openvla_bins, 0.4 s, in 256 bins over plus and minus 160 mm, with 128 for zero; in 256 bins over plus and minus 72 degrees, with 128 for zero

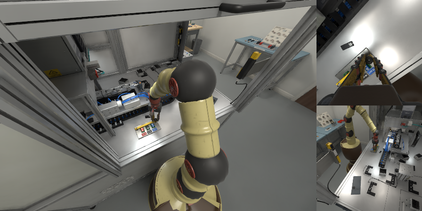R -22 110 873, 0 67 74, 97 17 -15, 26. Base. Camera 802, 0 -66 -75

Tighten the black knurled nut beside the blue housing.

128 128 128 129 185 192 0 128 128 128
